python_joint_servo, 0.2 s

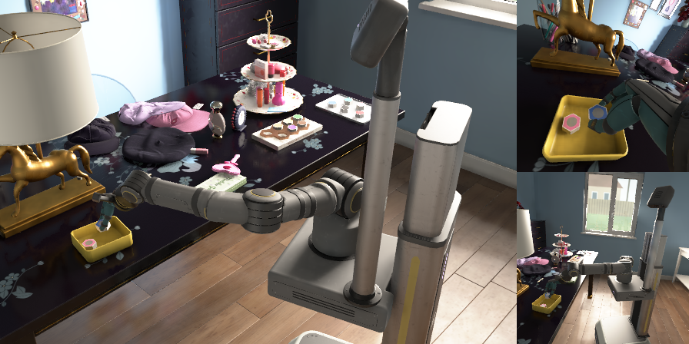R joints -73 77 -83 74 57 45 68, 623 250 71, 36 30 -88, 64 -77 0, 17, tips 12 18 104, 13 58 105, 5 37 53. Torso joints 409. Base. Camera -301 1211 988, 38 -77 -52, -90 -44 0
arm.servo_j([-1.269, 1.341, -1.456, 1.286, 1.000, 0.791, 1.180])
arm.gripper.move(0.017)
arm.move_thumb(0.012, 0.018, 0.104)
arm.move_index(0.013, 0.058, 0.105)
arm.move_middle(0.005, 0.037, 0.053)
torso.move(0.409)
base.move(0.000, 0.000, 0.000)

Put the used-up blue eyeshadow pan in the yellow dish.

arm.servo_j([-1.266, 1.338, -1.454, 1.284, 1.002, 0.794, 1.181])
arm.gripper.move(0.002)
arm.move_thumb(0.012, 0.025, 0.103)
arm.move_index(0.014, 0.052, 0.104)
